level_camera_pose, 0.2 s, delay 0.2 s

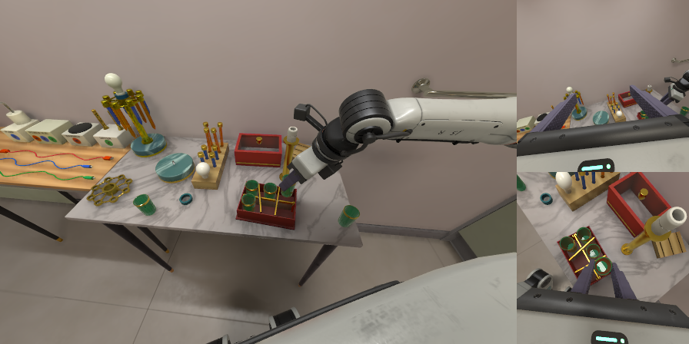R 89 364 317, -27 91 31, 75 0 66, 39. L -330 -3 153, 27 25 93, 96 1 -28, 128. Base. Head -17 46. Camera 477, 0 72 70, 100 0 0
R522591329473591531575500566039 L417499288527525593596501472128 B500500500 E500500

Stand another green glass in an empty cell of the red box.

R522597329473591531575500566033
